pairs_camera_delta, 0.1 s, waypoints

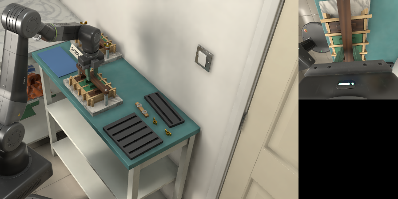R -265 -106 1793, -6 75 66, 80 -36 49, 27. Base. Camera 1234, 7 -74 -66

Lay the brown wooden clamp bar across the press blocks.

position x=+0 y=+7 z=+5 rotation rx=+0.2 ry=-0.4 rz=+0.6 grip=-11 | base forward=+0 left=+0 turn_left=+0.0
